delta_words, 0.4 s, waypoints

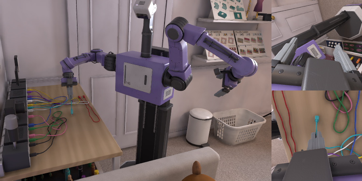R -379 580 1336, 16 91 -38, -92 0 -38, 2. L 439 371 1092, -18 67 72, -21 69 -70, 94. Base. Camera 675, 2 36 93, 100 -5 0

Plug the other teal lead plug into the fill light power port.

R left 3 down 22 away 10 close 2 L right 0 B500500500
